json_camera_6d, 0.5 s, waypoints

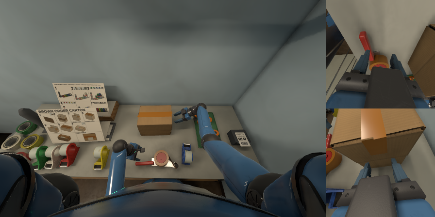R 108 83 916, -79 39 47, -2 -79 62, 60. L -164 320 760, 29 52 80, 23 -85 47, 60. Base. Head 0 52. Camera 904, 0 -61 -79
{"right": {"position": [0.108, 0.083, 0.916], "rotation": [-0.613, -0.479, -0.628, -0.017, -0.787, 0.617], "gripper": 0.060}, "left": {"position": [-0.164, 0.320, 0.760], "rotation": [-0.930, -0.045, 0.365, 0.225, -0.853, 0.470], "gripper": 0.060}, "base": [0.000, 0.000, 0.000], "head": [0.000, 0.909]}

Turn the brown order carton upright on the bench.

{"right": {"position": [0.108, 0.083, 0.916], "rotation": [-0.613, -0.479, -0.628, -0.018, -0.787, 0.617], "gripper": 0.060}, "left": {"position": [-0.216, 0.249, 0.786], "rotation": [-0.672, -0.507, 0.539, 0.643, -0.761, 0.086], "gripper": 0.060}, "base": [0.000, 0.000, 0.000], "head": [0.000, 0.909]}
